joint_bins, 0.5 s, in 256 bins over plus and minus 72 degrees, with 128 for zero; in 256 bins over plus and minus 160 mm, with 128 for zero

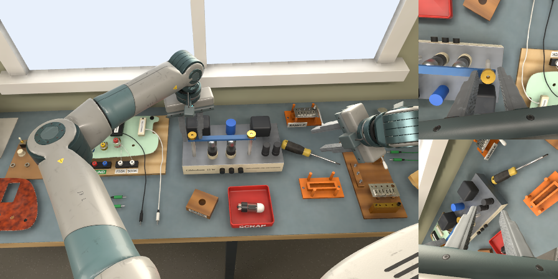R joints 109 45 -116 132 -125 52 157, 590 -120 244, 51 33 -79, -65 -45 -61, 44. L joints 84 38 -85 89 -95 91 -116, 671 236 166, 0 1 -100, -23 97 1, 36. Torso joints 794. Base. Camera 39 162 957, 61 2 -79, 0 -100 -3

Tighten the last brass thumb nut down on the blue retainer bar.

128 128 128 128 128 128 128 87 127 128 130 127 128 129 232 71 129 128 128 128
